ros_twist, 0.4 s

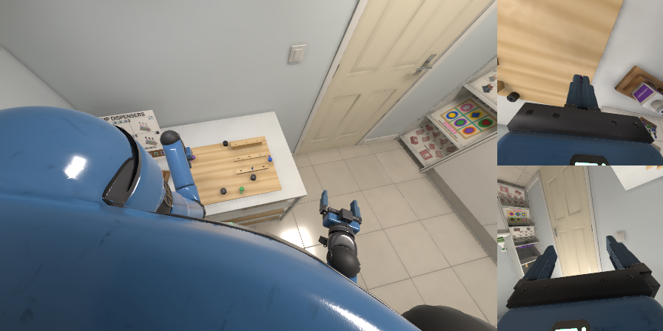R 392 -202 315, 94 4 -34, -4 100 0, 94. L 351 491 137, 1 -1 -100, -64 77 -1, 5. Base. Camera 90 26 908, 44 19 -88, 40 -92 0

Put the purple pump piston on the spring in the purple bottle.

right_twist: {linear: {x: 0.000, y: 0.000, z: 0.000}, angular: {x: 0.00, y: 0.00, z: 0.00}}
right_gripper: {position: 0.094}
left_twist: {linear: {x: -0.117, y: 0.207, z: 0.052}, angular: {x: 0.00, y: 0.00, z: 0.51}}
left_gripper: {position: 0.000}
cmd_vel: {linear: {x: 0.000, y: 0.000}, angular: {z: 0.000}}
